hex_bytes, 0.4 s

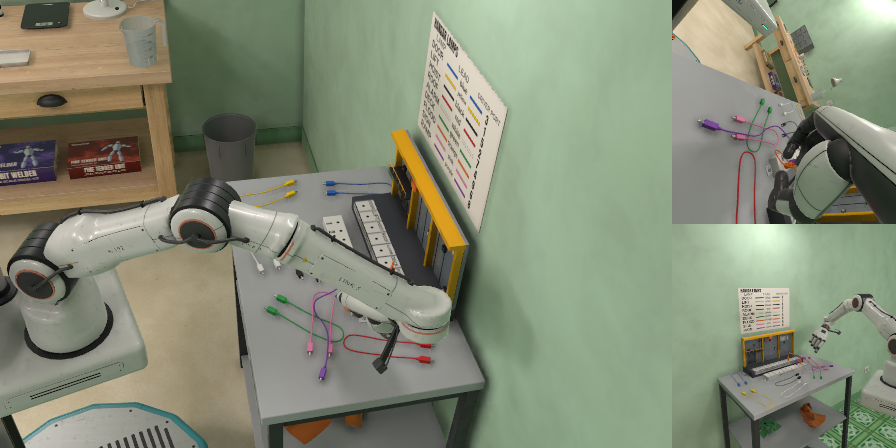R 119 1141 1016, 15 90 42, -76 -16 63, 11, tips 24 44 154, 25 90 157, 9 62 105, -14 57 93, -30 56 85. Base. Camera 2033, 3 65 76, 100 -4 0

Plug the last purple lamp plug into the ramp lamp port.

99085984E86FB4E6D0EC4800800800800800800800800800800800800800800800800800800
